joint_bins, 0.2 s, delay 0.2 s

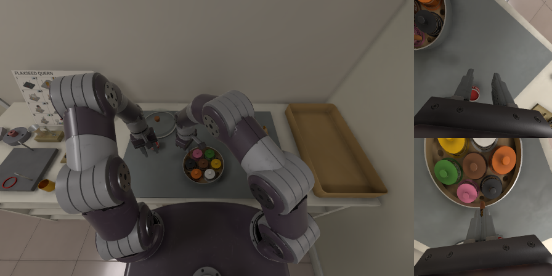R joints -37 32 29 79 3 36 -25, 419 94 125, 3 6 -100, -86 50 0, 4. L joints 13 23 27 100 3 38 10, 397 258 135, -12 -6 -99, -41 91 0, 38. Torso joints 728. Base. Head 0 55. Camera 15 2 793, 57 0 -82, 0 -100 0

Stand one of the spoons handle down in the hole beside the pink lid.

128 131 129 126 128 125 127 16 128 124 127 128 128 132 128 104 122 128 128 128 128 128
